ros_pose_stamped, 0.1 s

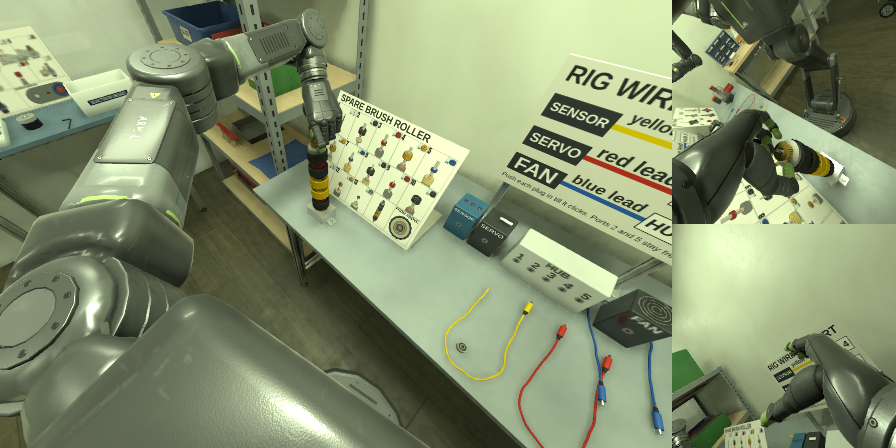R 412 -298 437, 46 89 0, 82 -42 39, 96, tips 15 -12 123, 21 106 124, 4 106 125, -13 107 122, -28 104 102. L 485 354 252, 0 0 -100, 66 75 0, 25, tips 16 -19 107, 17 -75 108, 7 -44 69, -9 -40 61, -21 -40 54. Base. Head 31 52. Camera 57 39 621, 53 32 -79, 52 -85 0
right_pose: {position: {x: 0.4117, y: -0.2978, z: 0.4375}, orientation: {x: -0.519, y: -0.482, z: -0.664, w: 0.240}}
right_gripper: {position: 0.0960}
right_thumb: {thumb_x: 0.0150, thumb_y: -0.0120, thumb_z: 0.1231}
right_index: {index_x: 0.0211, index_y: 0.1056, index_z: 0.1242}
right_middle: {middle_x: 0.0040, middle_y: 0.1062, middle_z: 0.1253}
right_ring: {ring_x: -0.0125, ring_y: 0.1067, ring_z: 0.1216}
right_little: {little_x: -0.0281, little_y: 0.1044, little_z: 0.1022}
left_pose: {position: {x: 0.4851, y: 0.3538, z: 0.2523}, orientation: {x: 0.352, y: 0.936, z: -0.002, w: 0.000}}
left_gripper: {position: 0.0253}
left_thumb: {thumb_x: 0.0164, thumb_y: -0.0188, thumb_z: 0.1067}
left_index: {index_x: 0.0168, index_y: -0.0746, index_z: 0.1077}
left_middle: {middle_x: 0.0066, middle_y: -0.0436, middle_z: 0.0687}
left_ring: {ring_x: -0.0095, ring_y: -0.0404, ring_z: 0.0609}
left_little: {little_x: -0.0215, little_y: -0.0396, little_z: 0.0545}
base: {forward: 0.0000, left: 0.0000, turn_left: 0.000}
head: {pan: 0.549, tilt: 0.902}

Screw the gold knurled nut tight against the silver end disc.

right_pose: {position: {x: 0.4113, y: -0.2977, z: 0.4376}, orientation: {x: -0.519, y: -0.482, z: -0.664, w: 0.239}}
right_thumb: {thumb_x: 0.0149, thumb_y: -0.0119, thumb_z: 0.1231}
left_pose: {position: {x: 0.4850, y: 0.3541, z: 0.2526}, orientation: {x: 0.352, y: 0.936, z: -0.002, w: 0.000}}
left_gripper: {position: 0.0252}
left_thumb: {thumb_x: 0.0164, thumb_y: -0.0183, thumb_z: 0.1069}
left_index: {index_x: 0.0167, index_y: -0.0750, index_z: 0.1076}
left_middle: {middle_x: 0.0066, middle_y: -0.0436, middle_z: 0.0737}
left_ring: {ring_x: -0.0095, ring_y: -0.0406, ring_z: 0.0622}
left_little: {little_x: -0.0215, little_y: -0.0396, little_z: 0.0565}
base: {forward: -0.0001, left: 0.0001, turn_left: 0.000}
head: {pan: 0.552, tilt: 0.901}
